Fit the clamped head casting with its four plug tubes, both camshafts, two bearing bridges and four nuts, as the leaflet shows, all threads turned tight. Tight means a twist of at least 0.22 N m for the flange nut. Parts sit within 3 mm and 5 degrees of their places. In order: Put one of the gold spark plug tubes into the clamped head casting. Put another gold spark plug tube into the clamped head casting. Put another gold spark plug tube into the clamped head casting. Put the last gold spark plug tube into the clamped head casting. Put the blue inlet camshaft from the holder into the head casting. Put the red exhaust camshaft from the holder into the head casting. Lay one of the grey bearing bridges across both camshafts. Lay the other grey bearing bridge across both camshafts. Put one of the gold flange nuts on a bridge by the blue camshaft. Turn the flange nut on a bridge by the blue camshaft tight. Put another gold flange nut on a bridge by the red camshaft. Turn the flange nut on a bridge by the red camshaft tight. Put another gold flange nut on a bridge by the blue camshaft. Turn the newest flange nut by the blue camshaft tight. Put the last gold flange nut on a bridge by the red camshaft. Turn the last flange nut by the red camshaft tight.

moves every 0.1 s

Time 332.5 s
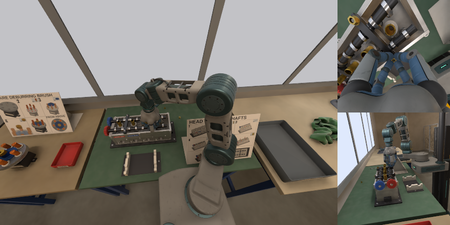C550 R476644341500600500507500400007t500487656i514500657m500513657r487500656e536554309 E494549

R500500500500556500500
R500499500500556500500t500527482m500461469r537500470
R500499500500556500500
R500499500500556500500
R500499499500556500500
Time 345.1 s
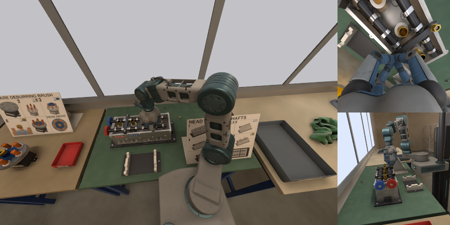C550 R476642341499600500599501512000t500496652i509500655m500510655r491500656e536554309 E494549

R503507502499513499500m500465471r536500470
Ri465500471m500466472r536500470
R502507500t500494506i500500502m500501503r502500502
R501507500500500499500i499500502
Ri502500501r499500500
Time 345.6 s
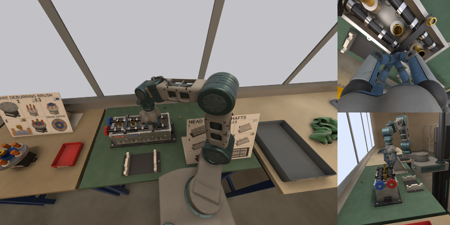C550 R476641341499600500600501506000t500495654i514500659m500512657r487500660e536553309 E494549

Rt500497504m500496500
R501508501t500498504m500500499r501500498
R501504501
R501501501t500488503i502500499m500506499r498500499
Rt500478503i506500499m500509500r494500499
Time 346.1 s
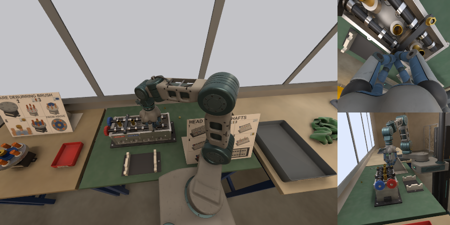C550 R476641341500600500600500506003t500493656i516500658m500515657r484500658e537553308 E494549

R501502500t500476502m500508500
Rt500487500
R500499500t500499500
Rt500504500
Rt500504500
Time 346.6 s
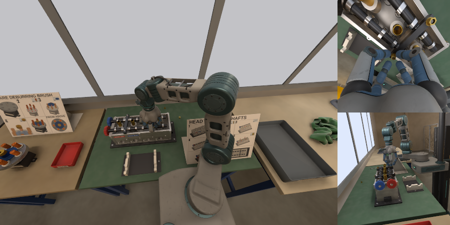C550 R477641341500600500600500507026t500477658i521500658m500521657r479500658e537553308 E494549

hold
hold
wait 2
R500489500
R501477501501498500500t500498500i503500500m500503500r496500500
R506472508504489502500
